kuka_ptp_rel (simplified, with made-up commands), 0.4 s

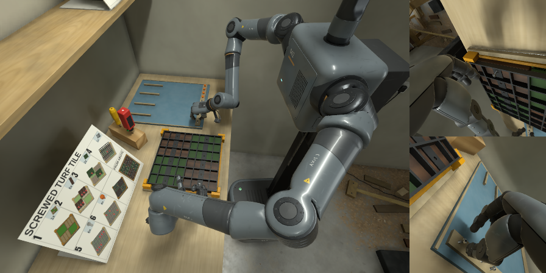R joints 48 64 -105 118 -2 -81 111, 450 -242 915, 8 -32 -94, 97 -19 15, 8, tips 17 29 124, 25 64 125, 6 44 75, -13 41 67. L joints 52 62 -71 78 137 -84 130, 486 195 997, -3 -97 -24, 76 -18 63, 94, tips 17 8 123, 29 -101 125, 6 -103 125, -13 -40 67. Torso joints 826. Base. Camera 448 561 1726, -3 -63 -77, -100 5 0

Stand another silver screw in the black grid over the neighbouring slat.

R: PTP_REL {A1 -0.46, A2 -1.71, A3 -1.28, A4 -3.44, A5 -0.87, A6 1.62, A7 1.61}
R: GRIP(8.2)
L: PTP_REL {A1 -0.13, A2 -0.28, A3 -0.05, A4 -0.37, A5 -0.11, A6 0.02, A7 -0.23}
L: GRIP(93.9)
SET_torso({t1 2.3})
